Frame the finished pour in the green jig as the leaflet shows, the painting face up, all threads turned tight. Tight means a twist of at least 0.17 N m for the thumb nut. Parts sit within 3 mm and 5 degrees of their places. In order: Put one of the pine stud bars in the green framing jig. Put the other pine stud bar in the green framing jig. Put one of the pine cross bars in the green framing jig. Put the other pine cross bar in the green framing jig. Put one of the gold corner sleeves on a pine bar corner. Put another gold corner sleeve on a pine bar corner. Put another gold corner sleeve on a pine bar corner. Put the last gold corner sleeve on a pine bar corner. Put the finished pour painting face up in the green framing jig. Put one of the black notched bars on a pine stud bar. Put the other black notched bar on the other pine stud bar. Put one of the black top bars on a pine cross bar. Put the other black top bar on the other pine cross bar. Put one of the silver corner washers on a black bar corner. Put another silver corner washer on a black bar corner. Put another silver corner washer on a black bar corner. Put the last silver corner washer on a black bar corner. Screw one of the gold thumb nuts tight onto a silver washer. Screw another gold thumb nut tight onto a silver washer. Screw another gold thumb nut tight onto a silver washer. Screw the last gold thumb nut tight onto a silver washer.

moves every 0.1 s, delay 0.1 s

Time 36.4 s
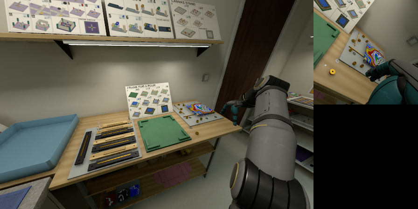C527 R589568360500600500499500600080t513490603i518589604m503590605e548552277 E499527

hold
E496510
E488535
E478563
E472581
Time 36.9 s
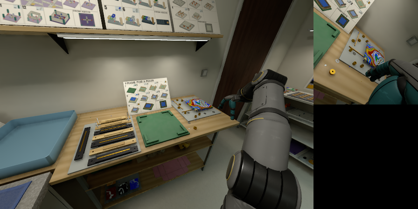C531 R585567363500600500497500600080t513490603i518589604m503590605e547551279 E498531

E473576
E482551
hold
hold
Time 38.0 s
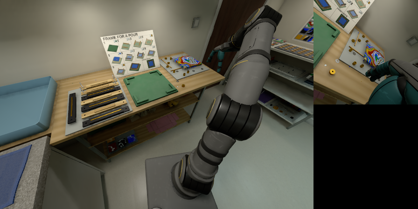C548 R570561376500600500486500599080t513490603i518589604m503590605e541545289 E491549

R500481501e500481500
R500474501e500475501
R501467500e501473503
R501467500e501473502
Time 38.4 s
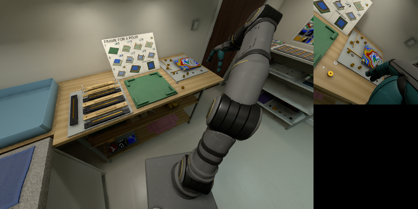C548 R570561376500600500486500599080t513490603i518589604m503590605e541547289 E491549

R500469501e501473502
R500472501e500472500
R500471501e500472500
R500472500e500472500
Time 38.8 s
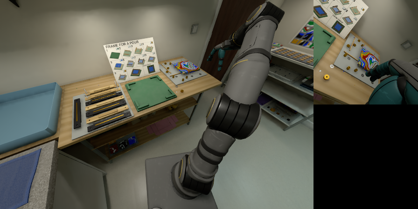C548 R570560376500600500486500599080t513490603i518589604m503590605e542547290 E491549

R500472500e500473500
R500474500e500473500
R500473501e500473500
R500473501e500472500
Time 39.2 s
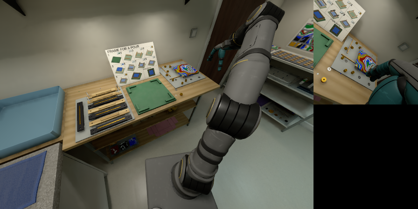C548 R570559376500600500486500599080t513490603i518589604m503590605e542547290 E491549

R501473501e500472500
R501476501e499471498
R500481500e499473497
R500489500
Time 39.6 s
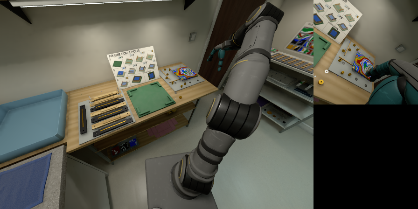C548 R571560376500600500486500599080t513490603i518589604m503590605e542546289 E491549

hold
hold
hold
B501501501
B506505509
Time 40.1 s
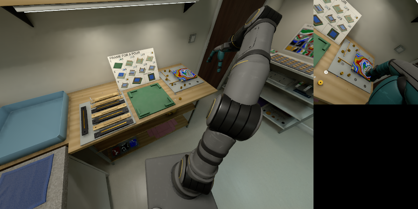C548 R571561376500600500486500599080t513490603i518589604m503590605e541545289 E491549

B516514523
B528524539
B538532552
B543537561
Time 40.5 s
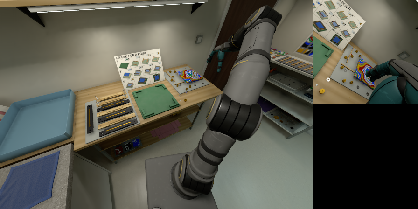C548 R570561377500600500486500599080t513490603i518589604m503590605e538546292 E491549

B544540564
B542538561
B537533553
B529525542
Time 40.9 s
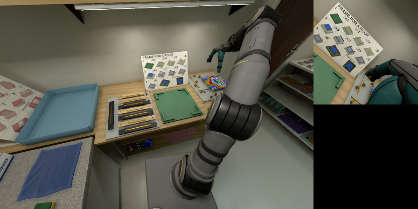C548 R571561376500600500486500599080t513490603i518589604m503590605e540545290 E491549

B519516527
hold
hold
hold
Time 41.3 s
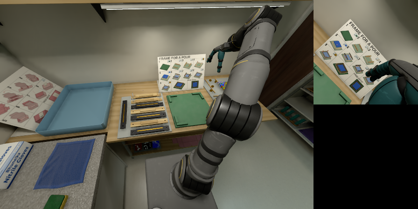C549 R571561376500600500486500599080t513490603i518589604m503590605e542545288 E491549

hold
hold
R487508505t500504501i500497501m500496500
R473517510t500509501i500491501m500491500
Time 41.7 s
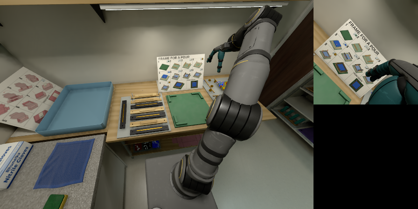C548 R571561376500600500486500599080t513490603i518589604m503590605e541545288 E491549

R453529516t500511501i500489501m500488500
R439538520t500513500i500488500m500488500
R431543523t500511500i500490500m500488500
R428545524t500508500i500494500m500492500
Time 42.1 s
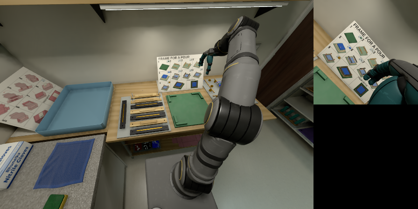C548 R556571381500600500486500599061t513503605i518576605m503577605e537544285 E491549

R427545524t500512500i500492500
R427546524t500503500i500499500
R427546524i500499500m500499500
R427546524t501516497i500490499m500492499
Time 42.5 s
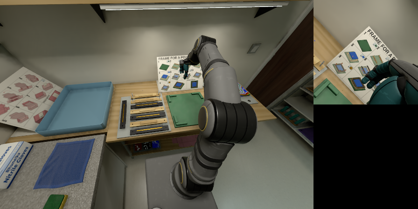C548 R533585389500600500486500599045t513512605i518569606m503571605e534544287 E491549

R427545524500501500500t500501500i500498500m500498500
R427545524t500508499i500494499m500496499
R427545524t499492501i500503500m500501500
R428547524
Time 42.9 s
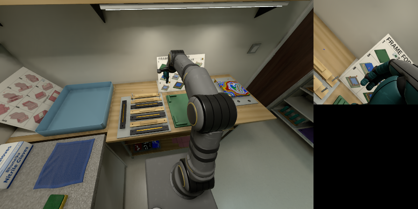C548 R512598396501600499487501599036t513517604i518565605m503567605e530547294 E491549

R432551523
R438557521t500497500
R452567516
R468574511
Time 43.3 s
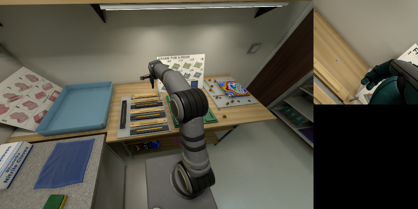C548 R490614404501600499487501599042t512512605i518567605m503567605e521554305 E491549

R483572505
R494561502
R499540500
R501521500
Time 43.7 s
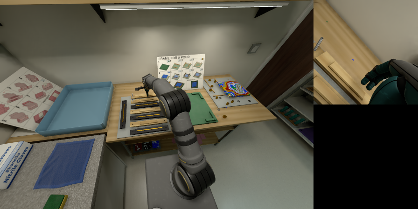C548 R481639407501600499487501599042t512511604i518567605m503567605e513563313 E491549

hold
hold
hold
hold
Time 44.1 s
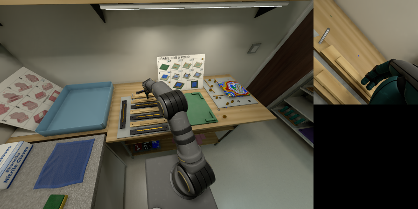C548 R481642407500600500487500599042t512511604i518567605m503567605e513564314 E491549

R501499500
hold
R501498500
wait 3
R497507500
R492516499
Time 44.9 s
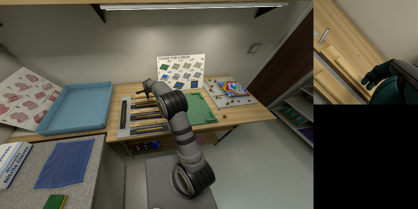C548 R482642407500600500487500599042t512511604i518567605m503567605e513564314 E491549

R491524499
R492527499
R496524500
R499519500
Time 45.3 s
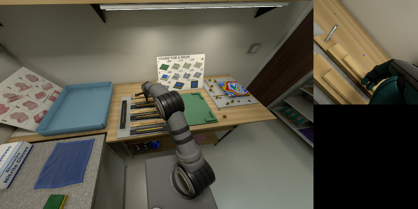C548 R479648406500600500487501599042t512511604i518567605m503567605e510566315 E491549

R500512500
hold
hold
Rm500501501
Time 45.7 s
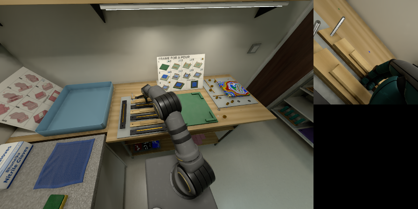C548 R478653406500600500487500599042t512511604i518567605m503566605e509569316 E491549

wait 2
Rt501508500i500493500m500496500
Rm500490499
Rm500489499
Rt501505500i500497500
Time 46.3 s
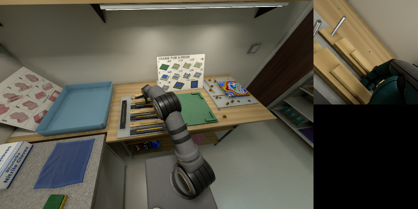C548 R478653406500600500487500599033t513516605i518562605m503562605e509569316 E491549

Rt501508499i500496500
Rt501509499i500495500
Ri500495500
Ri500494499
hold
Ri500495498
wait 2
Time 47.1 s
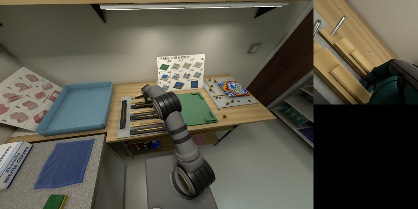C548 R478653406500600500487500599031t513515605i518560605m503560606e509569316 E491549

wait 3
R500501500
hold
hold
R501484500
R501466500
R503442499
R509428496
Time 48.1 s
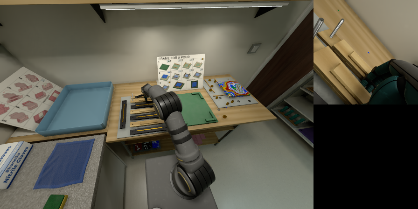C548 R478650406500600500487501599032t514515605i518560605m503559606e510567315 E491549

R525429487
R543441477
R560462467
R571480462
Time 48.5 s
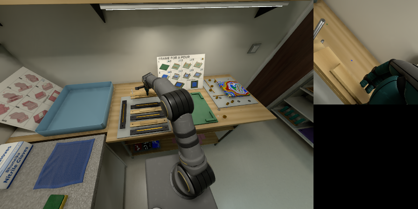C548 R486627402500600500487500599030t514516605i518559605m503559605e520554304 E491549

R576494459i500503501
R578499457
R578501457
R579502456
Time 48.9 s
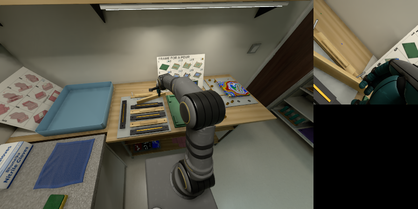C548 R510624389500600500487500599020t514524604i518559605m503555604e530546290 E491549

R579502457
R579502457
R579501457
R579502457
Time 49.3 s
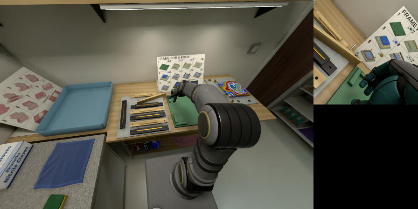C548 R535624375500600500487500599021t514524604i518560605m503555604e535543278 E491549

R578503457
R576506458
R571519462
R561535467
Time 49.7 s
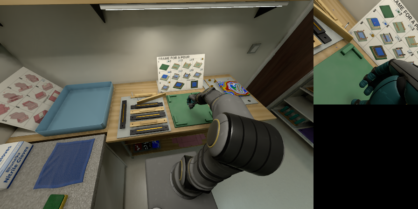C548 R557625362500600500487500599021t514524604i518560605m503555604e536542273 E491549

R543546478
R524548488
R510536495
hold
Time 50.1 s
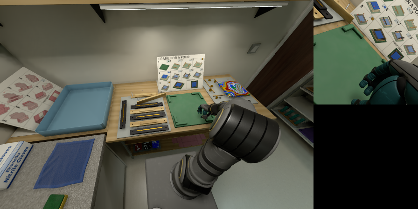C548 R573639353500600500487500599021t514524604i518560605m503555604e540544282 E491549

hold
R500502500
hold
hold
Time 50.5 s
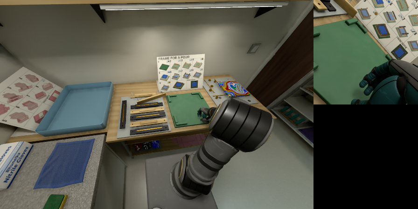C548 R573642353500600500487500599021t514524604i518560605m503555604e541544283 E491549

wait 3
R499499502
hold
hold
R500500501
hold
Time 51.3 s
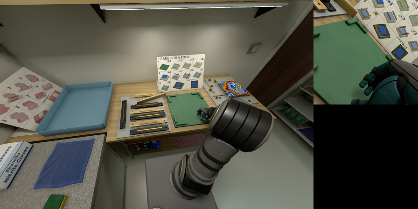C548 R573642353500600500487500599021t514524604i518560605m503555604e541544283 E491549

hold
R499484501t498494501i500501500m500506501
R495469504499499500500
R478460516498498500500
R460462528497496500500
R442473540496495500500
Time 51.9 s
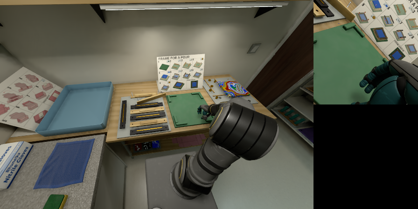C548 R571635355500600499486501599029t513519605i518561605m503560605e539543279 E491549

R433485547496494499500
R428495550496493499500
R426499551496493499500
R425501551495493499500
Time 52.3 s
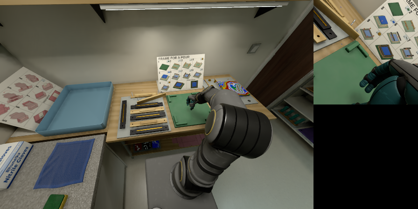C548 R552628368502600494480506598030t512518605i518561605m503561605e537543281 E491549

R425501551495492499500
R426501550495492499500
R426501550495492499500
R426501550496493499500
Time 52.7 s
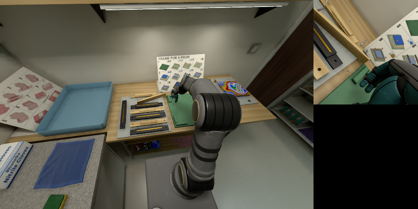C548 R528628384504599488471512595030t512518605i518561605m503561605e533547294 E491549

R426502550496493499500
R427507550496494499500
R431514547497494499500
R447526536498495499500
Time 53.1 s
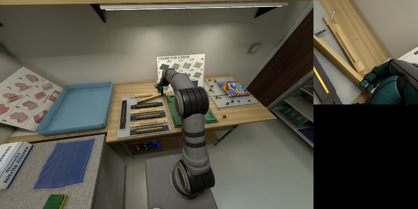C548 R505629401507598483464518592030t512518605i518561605m503561605e524557311 E491549

R465533523
R483528512499498500500
hold
hold
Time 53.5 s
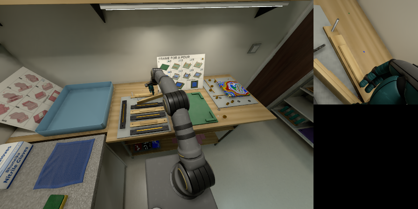C548 R490638410509598481460521589030t512518605i518561605m503561605e517572322 E491549

hold
hold
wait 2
R502499499
hold
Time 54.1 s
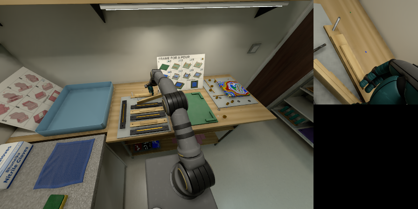C548 R490639411509598481460521589030t512518605i518561605m503561605e517572323 E491549

hold
hold
hold
R500508500
R499517500
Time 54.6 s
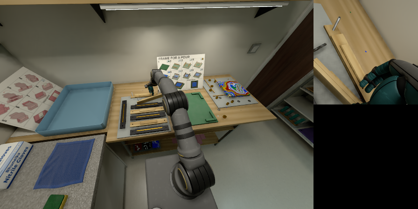C548 R490639410509598481460521589030t512518605i518561605m503561605e517572322 E491549

R499524501500501500500
R500525501
R500522501
R501518500
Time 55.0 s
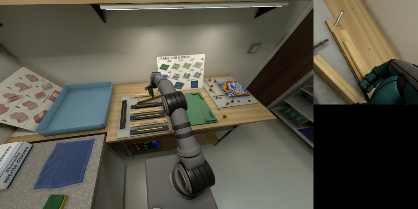C548 R490645411508598481461521589030t512518605i518561605m503561605e517574324 E491549

hold
hold
hold
R500500500
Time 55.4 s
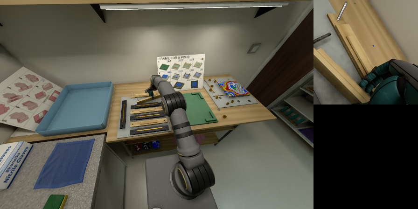C548 R490650411508598481461521590030t512518605i518561605m503561605e517575324 E491549

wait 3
Rt500505500i500497500m500497500
Rt500507500i500495500m500495500
Rt500508500i500495500m500495500
Rt500506500i500495500m500495500
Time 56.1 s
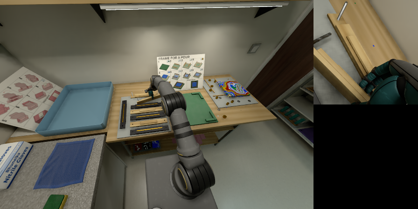C548 R490650411508598481461521590022t513523605i518558605m503558605e517576324 E491549

Rt500506500i500495500m500495500
Rt500502499i500499500m500499500
Rt501510496i499495498m500498498
Rt502519493i499490496m500495497
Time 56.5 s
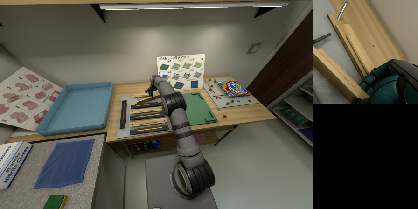C548 R490650411508598481461521590017t512525606i518555606m503555606e517576325 E491549

Rt502523491i499486495m500493497
Rt502521492m500492497
hold
hold
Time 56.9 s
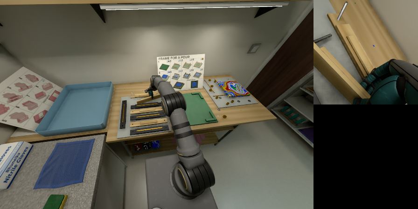C548 R490650411508598481461521590015t513528604i517555605m503555605e517576324 E491549

R501494500
R501487500
R501479500
R502472499501500501500
R507464498504499502500
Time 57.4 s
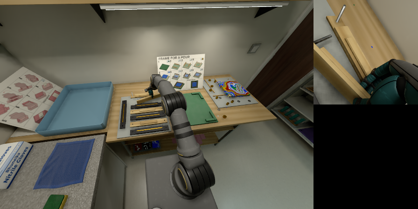C548 R490646411508598481461521590014t513528604i517555605m503555605e517574323 E491549

R515459495506498503500
R529463491510498505500
R543472487513497506500
R552484483515497507500
